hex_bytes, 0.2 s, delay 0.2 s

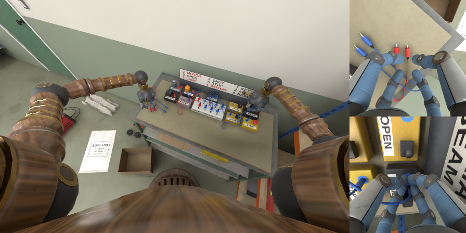R 602 825 555, 8 99 8, 93 -10 36, 7, tips 0 -12 179, 12 0 179, 0 15 180, -14 0 180. L -206 818 579, -1 100 0, -55 0 -83, 34, tips 0 26 179, 26 0 179, 0 -27 179, -27 0 179. Base. Head 0 60. Camera 920, 0 87 50, 100 0 0

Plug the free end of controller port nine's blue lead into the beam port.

7FE800810800800800FFF80087578E7767F675080A77574888E7F5751800800800800800800D37800800800800800800800800800800800800800800800800800
